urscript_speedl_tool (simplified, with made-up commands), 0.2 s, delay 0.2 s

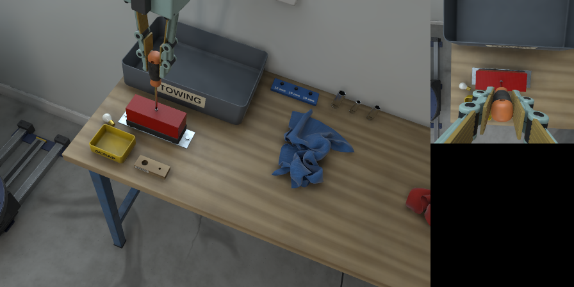R -69 570 620, 0 100 0, 90 0 -43, 31. Camera 825, 10 81 57, 99 -12 0

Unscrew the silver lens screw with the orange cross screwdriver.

speedl(in_tool([0.005, -0.001, 0.000, 0.00, 0.00, -1.54]), a=5)
rq_move(223)
